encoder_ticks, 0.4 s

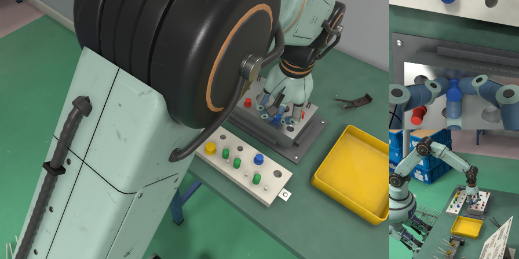R joints -2 24 88 0 56 -67, 520 21 59, 0 0 -100, 35 94 0, 12, tips 0 -14 146, 12 7 145, -11 7 145. Torso joints 149. Base. Camera 95 -108 591, 42 39 -82, 65 -76 -2
2023,2326,3048,2046,2687,1284,12,0,-14,146,12,7,145,-11,7,145,149,0,0,2048

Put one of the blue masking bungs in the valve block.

2023,2324,3047,2046,2693,1284,0,0,-12,144,8,5,144,-8,5,144,149,0,0,2048
